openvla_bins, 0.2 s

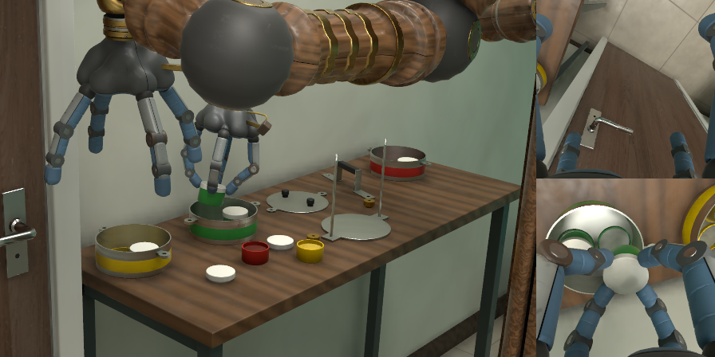R -111 11 1846, -23 96 14, -97 -23 1, 46, tips 0 -32 178, 33 0 177, -1 33 178, -33 0 178. L -202 -23 1279, -4 95 31, 56 28 -78, 195, tips 0 110 179, 110 0 179, 0 -110 179, -110 0 179. Camera 711, 4 -95 -32

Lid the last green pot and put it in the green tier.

128 141 132 128 128 128 41 128 128 128 128 128 128 128 128 128 128 128 128 128 128 128 128 128 128 255 128 128 128 128 128 128 128 128 128 128 128 128
